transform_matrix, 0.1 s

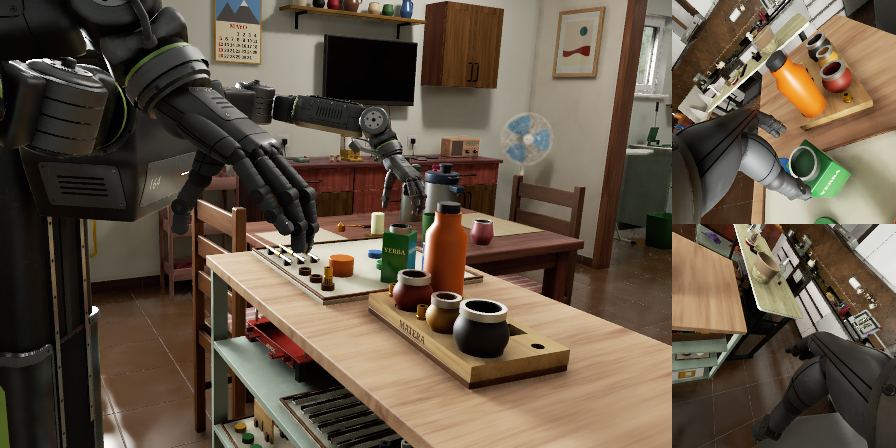R 355 -423 313, 2 1 -100, 98 -18 2, 81, tips 13 -17 100, 17 92 103, 3 95 102, -10 96 99, -23 91 84. L 481 434 185, 0 0 -100, -80 59 0, 75, tips 13 5 104, 20 -83 106, 5 -83 105, -8 -34 55, -18 -33 50. Base. Camera 479 -873 426, -11 97 -21, 99 12 4
right matrix: 0.180 0.984 0.017 0.355 0.984 -0.180 0.009 -0.423 0.012 0.015 -1.000 0.313; gripper: 0.081; thumb: 0.013 -0.017 0.100; index: 0.017 0.092 0.103; middle: 0.003 0.095 0.102; ring: -0.010 0.096 0.099; little: -0.023 0.091 0.084
left matrix: -0.595 -0.804 -0.005 0.481 -0.804 0.595 0.000 0.434 0.003 0.004 -1.000 0.185; gripper: 0.075; thumb: 0.013 0.005 0.104; index: 0.020 -0.083 0.106; middle: 0.005 -0.083 0.105; ring: -0.008 -0.034 0.055; little: -0.018 -0.033 0.050
base: 0.000 0.000 0.000

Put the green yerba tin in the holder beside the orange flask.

right matrix: 0.180 0.984 0.018 0.355 0.984 -0.180 0.010 -0.423 0.013 0.016 -1.000 0.313; thumb: 0.013 -0.017 0.099; index: 0.018 0.095 0.100; middle: 0.003 0.096 0.102; ring: -0.010 0.095 0.099; little: -0.024 0.093 0.082
left matrix: -0.595 -0.804 -0.005 0.482 -0.804 0.595 -0.001 0.435 0.004 0.003 -1.000 0.175; gripper: 0.070; thumb: 0.013 -0.001 0.104; index: 0.020 -0.079 0.106; middle: 0.005 -0.078 0.105
